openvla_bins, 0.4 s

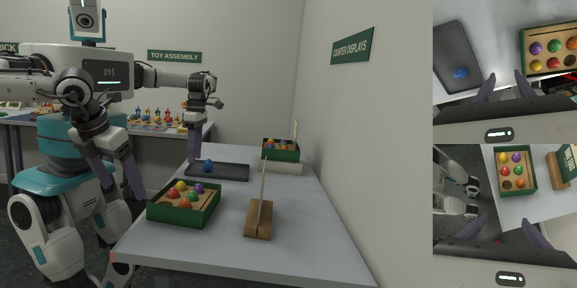R -219 102 708, 17 80 57, 86 16 -48, 100. L -78 47 1078, -5 97 23, -25 21 -95, 54. Base. Camera 1200, 5 -97 -24

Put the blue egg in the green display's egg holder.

128 128 128 128 128 128 199 148 112 197 128 128 128 107 128 128 128
